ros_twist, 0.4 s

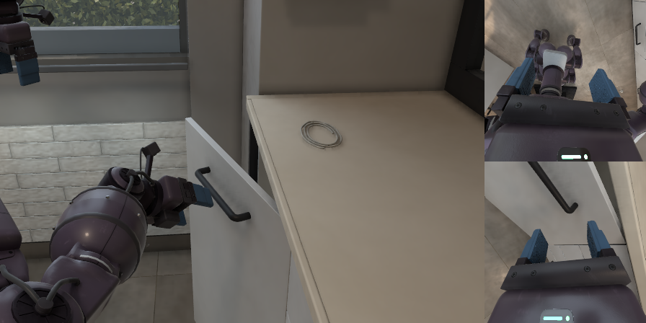R 559 -421 851, 84 -16 -52, 30 -66 69, 68. L 458 -29 1063, 0 0 -100, 0 -100 0, 94. Camera 9 -978 1372, 69 55 -47, 63 -78 1

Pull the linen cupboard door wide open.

right_twist: {linear: {x: 0.117, y: 0.125, z: -0.094}, angular: {x: -0.97, y: -0.40, z: 0.03}}
right_gripper: {position: 0.049}
left_twist: {linear: {x: 0.000, y: 0.000, z: 0.000}, angular: {x: 0.00, y: 0.00, z: 0.00}}
left_gripper: {position: 0.094}
